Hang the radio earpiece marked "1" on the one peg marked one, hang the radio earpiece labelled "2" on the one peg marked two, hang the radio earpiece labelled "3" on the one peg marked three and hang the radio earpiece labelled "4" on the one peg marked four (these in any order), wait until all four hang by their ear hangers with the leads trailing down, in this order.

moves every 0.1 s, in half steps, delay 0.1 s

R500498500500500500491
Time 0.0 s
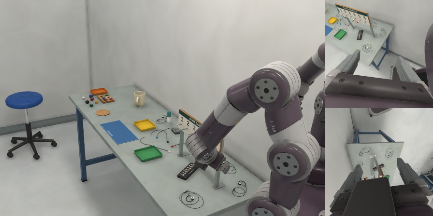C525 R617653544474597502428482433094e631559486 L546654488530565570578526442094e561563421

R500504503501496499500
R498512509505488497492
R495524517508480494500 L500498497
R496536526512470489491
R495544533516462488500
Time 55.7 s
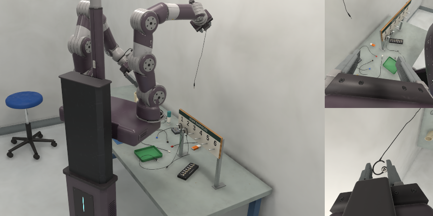C525 R556581677530543585425566493039e484561587 L481654678573565480454525415094e417563653

B498508481
B497512472
R494498500 B496517462
B496521453
B495524446
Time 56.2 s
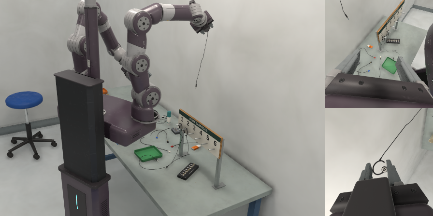C525 R557581667539543581425566500039e478561585 L483654676571565473446525420094e417563656

B495526439
B495529433
B494531428
B494533423
B494534422
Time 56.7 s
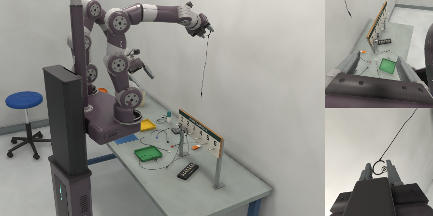C525 R555581644557543569427566519039e458561584 L485654671562565456428525436094e416563667

B494535420
B494535420
B494534420
B494533423
B494532426
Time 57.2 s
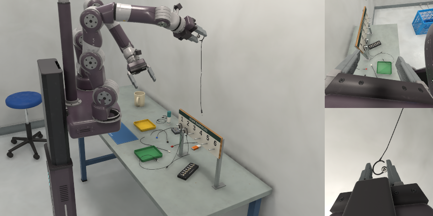C525 R544581617576543549436566540039e434561589 L485654664546565439412526460094e419563681

B494530430
B494528435
B495526442
B496522449
B496518457
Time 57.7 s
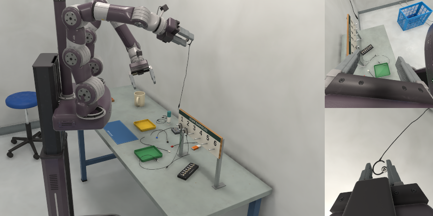C525 R529581599585543529448566554039e416561599 L484654659530565430405526483094e424563692

B497515466
B498511474
B498507484
hold
hold
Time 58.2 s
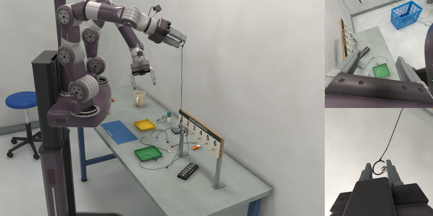C525 R522581593588543520454566559039e408561605 L483654657522565427404525493094e428563696

hold
hold
hold
hold
hold
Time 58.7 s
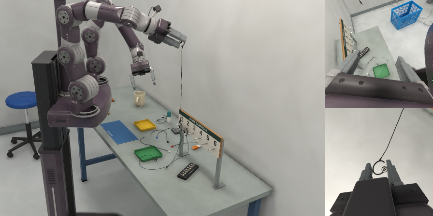C525 R522581592588543520454566559039e408561605 L483654656523565427404525493094e428563697

hold
hold
hold
hold
hold
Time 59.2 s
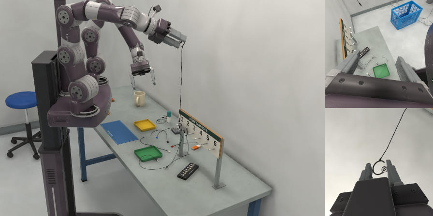C525 R522581592588543520454566559039e408561605 L483654656523565427404525493094e428563697

hold
hold
hold
R500506500497504500500
R500516500496508502500
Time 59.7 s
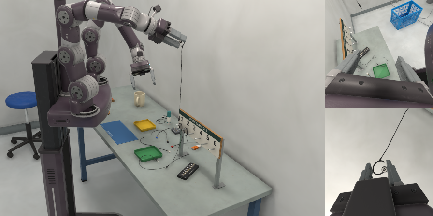C525 R522582592588544518455567559039e408561605 L483654656523565427404525493094e428563697

R501532499492516503500
R503550497488522505500
R504574498486524506500
R507592501486522506500
R509606505489514506500e528488487 Le500502500
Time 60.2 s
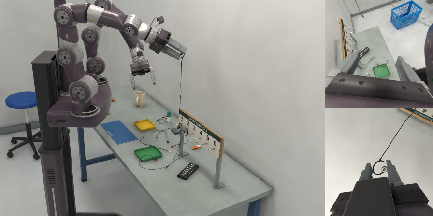C525 R524596592588548499462570560039e406561604 L483654656523565427404525493094e428563697

R509616508493506507500
R509622508498502509500
R509622511500498506500
R508620512502496504500
R508620512503494503500
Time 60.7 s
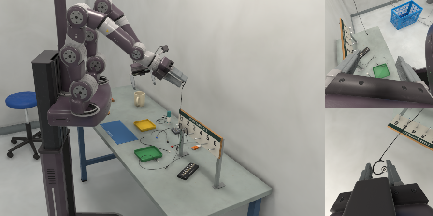C525 R527628594585553494460571559039e418560601 L483654656523565427404525493094e427563697

R508622509503492503500
R508622509503492503500
R509622511503492503500
R510618509503490503500
R509620508504488504500
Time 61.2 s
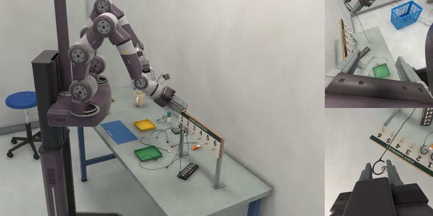C525 R530661597583555502454568557039e445568599 L483654656523565427404526493094e427563697

R508620509506488503500
R508614509506490503500
R506602508504492501500
R504582504504494501500
R503562503501496501500
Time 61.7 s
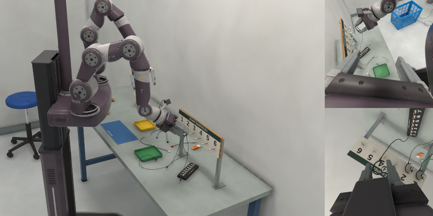C525 R534694600581557514446563556039e473593594 L484654656523565427404525493094e427563697

R501540501500498500500
R500522500
hold
R499500499
hold
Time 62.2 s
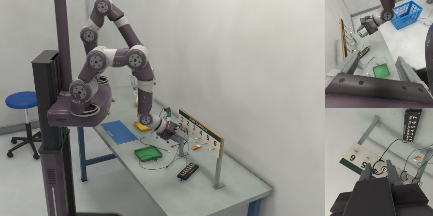C525 R534700601581557515445563556039e477599594 L483654656523565427404525493094e427563697

hold
hold
hold
R497496500
hold
